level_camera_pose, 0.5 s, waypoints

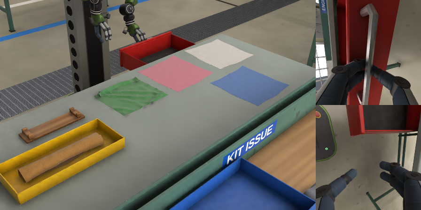R -282 883 2036, 35 87 -36, 61 -50 -61, 44, tips 0 -31 146, 12 30 147, -12 30 146. L -69 992 2237, 60 49 -64, -33 87 36, 0, tips 0 4 142, 12 0 143, -12 1 144. Base. Camera 1724, 1 54 84, 100 -2 0
R430721759535587464561450439044t500500500i500500500m500500500 L483748809560549436467587536000t500500500i500500500m500500500 B500500500

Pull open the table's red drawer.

Rt500499500 L482748810559549436467587536000t500476484i500516490m500517489
